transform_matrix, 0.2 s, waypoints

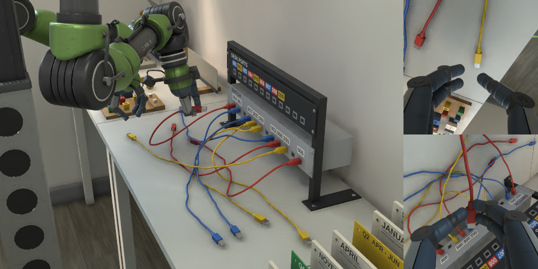R 306 -27 1003, 38 35 -85, 30 83 48, 7, tips 0 -13 145, 12 10 146, -12 12 147. L 221 270 886, 13 22 -97, -96 -21 -17, 18, tips 0 18 145, 12 -17 146, -12 -17 146. Base. Camera -114 -1194 1527, 32 84 -43, 93 -37 -3
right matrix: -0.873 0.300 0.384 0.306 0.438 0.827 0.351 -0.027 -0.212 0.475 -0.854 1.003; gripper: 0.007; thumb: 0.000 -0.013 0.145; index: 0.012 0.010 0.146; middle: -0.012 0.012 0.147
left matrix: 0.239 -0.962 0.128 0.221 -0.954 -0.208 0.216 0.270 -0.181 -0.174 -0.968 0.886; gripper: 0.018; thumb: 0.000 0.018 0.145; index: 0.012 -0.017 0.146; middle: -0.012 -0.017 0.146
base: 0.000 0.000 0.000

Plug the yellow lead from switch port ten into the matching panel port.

right matrix: -0.957 0.009 0.291 0.355 0.116 0.928 0.354 0.029 -0.268 0.372 -0.889 1.011; gripper: 0.000; thumb: 0.000 0.005 0.137; index: 0.012 -0.004 0.140; middle: -0.012 -0.003 0.141
left matrix: 0.237 -0.962 0.131 0.221 -0.954 -0.206 0.216 0.270 -0.181 -0.177 -0.967 0.886; thumb: 0.000 0.019 0.146; index: 0.012 -0.017 0.147; middle: -0.012 -0.017 0.147
